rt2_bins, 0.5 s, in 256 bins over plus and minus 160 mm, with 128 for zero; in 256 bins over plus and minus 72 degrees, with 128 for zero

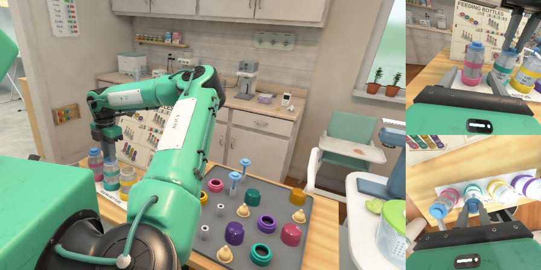R 570 82 138, 0 -1 -100, -41 -91 1, 24. L 556 188 72, 91 -40 -9, -41 -91 -1, 76. Base. Camera -109 -344 585, 90 13 -42, 17 -98 6

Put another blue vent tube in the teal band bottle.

0 128 128 126 128 128 128 164 128 128 128 128 128 128 79 128 128 128
